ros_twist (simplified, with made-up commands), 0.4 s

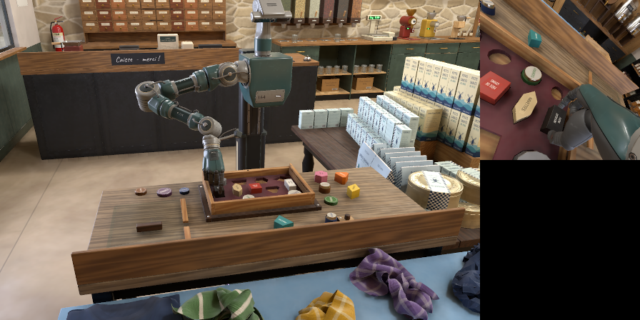R 443 -299 51, 1 2 -100, 99 -14 1, 29, tips 15 16 124, 16 75 125, 6 45 63, -10 43 56, -22 42 51. Base. Camera 1646 -576 699, -88 26 -40, 28 96 1

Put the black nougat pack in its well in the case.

twist: {linear: {x: 0.000, y: -0.001, z: -0.007}, angular: {x: 0.00, y: 0.00, z: 0.00}}
gripper: {position: 0.013}
thumb: {thumb_x: 0.000, thumb_y: 0.000, thumb_z: 0.000}
index: {index_x: 0.000, index_y: 0.000, index_z: 0.000}
middle: {middle_x: 0.000, middle_y: 0.000, middle_z: 0.000}
ring: {ring_x: 0.000, ring_y: 0.000, ring_z: 0.000}
little: {little_x: 0.000, little_y: 0.000, little_z: 0.000}
cmd_vel: {linear: {x: 0.000, y: 0.000}, angular: {z: 0.000}}
